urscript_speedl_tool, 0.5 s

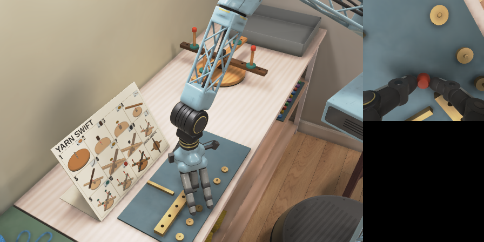R 16 975 819, 0 100 0, 34 0 -94, 17, tips 0 -22 175, 30 111 168, 0 19 177, -30 118 162. Base. Camera 1006, 0 65 76, 100 1 0

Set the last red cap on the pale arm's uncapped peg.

speedl(in_tool([0.014, -0.029, -0.090, 0.00, 0.00, 0.00]), a=5)
rq_move(251)
set_thumb([0.000, 0.000, 0.000])
set_index([0.000, -0.003, 0.003])
set_middle([0.000, 0.000, 0.000])
set_ring([0.000, -0.023, 0.016])
set_base([0.000, 0.000, 0.000])
